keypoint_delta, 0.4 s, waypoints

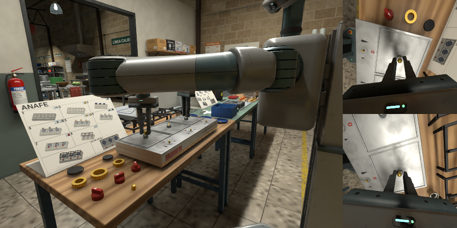R 85 273 1135, 0 100 0, -53 0 85, 24. L -130 274 821, 0 100 1, -97 0 22, 24. Base. Camera 375, -1 23 97, 100 3 0

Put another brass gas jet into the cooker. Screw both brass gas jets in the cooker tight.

R500500500520500538479501463 L500500500511500458487500540 B500500500
